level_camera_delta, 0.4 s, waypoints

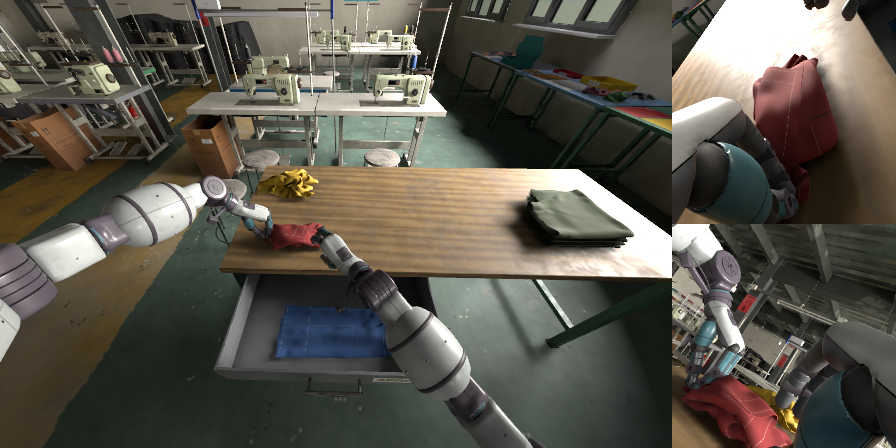R -52 591 474, -43 67 61, -39 -75 54, 40, tips 21 28 153, 30 88 155, 6 88 154. L -288 652 593, 0 100 0, -95 0 -30, 0, tips 23 -56 152, 27 -69 154, 9 -57 153. Base. Head 0 45. Camera 1471, 0 71 71, 100 0 0

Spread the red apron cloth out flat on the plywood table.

R500500501500500500499t500500500i500500500m500500500 L475467493501493498500t503468483i502522490m498509494 B500500500
